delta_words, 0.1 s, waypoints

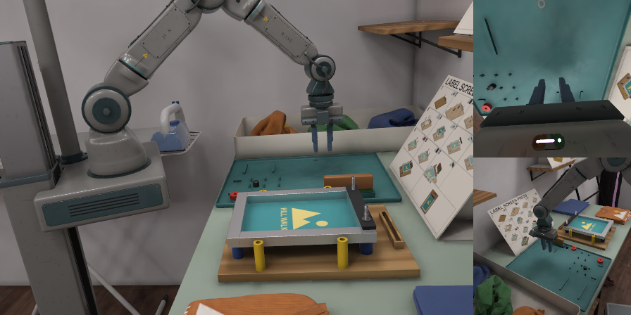R 211 359 1096, 0 100 0, 100 0 -9, 28. Base. Camera 1256, -3 32 95, 99 10 0

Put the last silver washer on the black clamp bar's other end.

R right 2 down 15 away 86 ccw 1 B500500500
